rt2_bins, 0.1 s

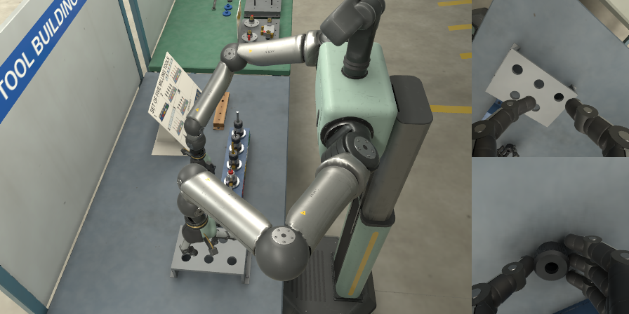R 555 -123 23, 0 1 -100, -49 -87 0, 34, tips 0 -26 144, 23 24 146, 0 26 147, -23 24 146. L 453 351 315, 1 0 -100, 85 52 1, 32, tips 0 26 145, 23 -103 129, 0 -24 146, -23 -102 129. Base. Camera 259 891 1346, 9 -65 -75, -99 -9 -5

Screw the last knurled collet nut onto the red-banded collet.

0 128 128 133 128 128 132 217 128 128 128 128 127 128 128 127 128 128 127 128 128 128 128 128 128 128 190 128 128 128 128 128 128 128 128 128 128 128 128 128 128 128
